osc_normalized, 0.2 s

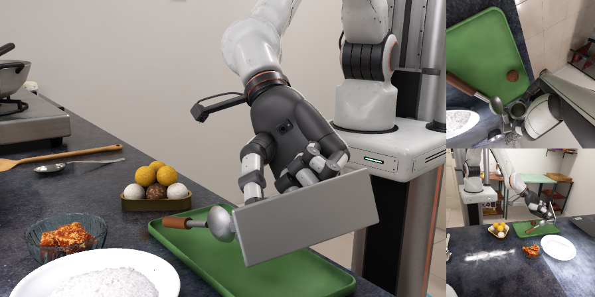R 749 295 83, 82 52 -22, -49 46 -74, 21, tips 22 38 176, 23 96 178, 9 64 89, -14 61 79, -31 59 72. Camera 1132 618 309, -66 -70 -28, -73 69 0

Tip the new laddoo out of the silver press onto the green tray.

[-0.002, -0.004, 0.067, -0.206, 0.039, 0.053, 0.91, 0.000, 0.000, 0.000, 0.000, 0.000, 0.000, 0.000, 0.000, 0.000, 0.000, 0.000, 0.000, 0.000, 0.000, 0.000]
